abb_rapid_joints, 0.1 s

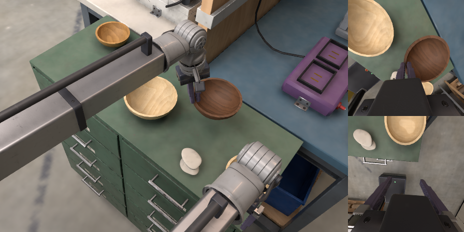R joints 4 85 85 0 -90 -4, 620 -206 138, 0 0 -100, 0 -100 0, 80. L joints -7 164 185 5 -80 63, 833 56 143, 16 -11 -98, 82 -54 19, 6. Torso joints 788. Camera 308 -228 853, 49 33 -81, 64 -77 8
T_ROB_R: MoveAbsJ [3.6,85.1,85.1,0.0,-90.0,-3.6], vmax, fine, tool0;
T_ROB_R: g_MoveTo 80.0;
T_ROB_L: MoveAbsJ [-6.8,164.3,185.0,5.1,-80.2,62.8], vmax, fine, tool0;
T_ROB_L: g_MoveTo 5.9;
Set_torso [787.9];

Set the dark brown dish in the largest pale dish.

T_ROB_L: MoveAbsJ [-4.8,152.7,173.2,4.3,-80.4,66.5], vmax, fine, tool0;
T_ROB_L: g_MoveTo 0.0;
